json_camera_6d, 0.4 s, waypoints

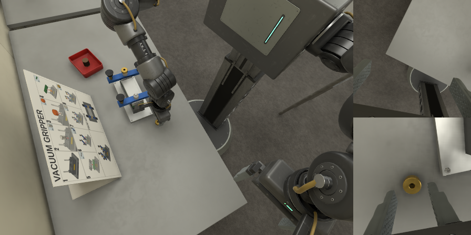R -82 6 874, -13 43 89, -45 -83 34, 44. L 174 168 398, -12 43 89, -67 -70 25, 110. Base. Camera 840, 12 -43 -89
{"right": {"position": [-0.082, 0.006, 0.874], "rotation": [-0.882, 0.364, -0.300, -0.455, -0.825, 0.335], "gripper": 0.044}, "left": {"position": [0.174, 0.168, 0.398], "rotation": [-0.728, 0.572, -0.378, -0.675, -0.696, 0.246], "gripper": 0.110}, "base": [0.000, 0.000, 0.000]}

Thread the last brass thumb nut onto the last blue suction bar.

{"right": {"position": [-0.087, 0.021, 0.903], "rotation": [-0.887, 0.359, -0.292, -0.447, -0.826, 0.343], "gripper": 0.044}, "left": {"position": [0.174, 0.168, 0.398], "rotation": [-0.728, 0.572, -0.379, -0.675, -0.696, 0.245], "gripper": 0.110}, "base": [0.000, 0.000, 0.000]}
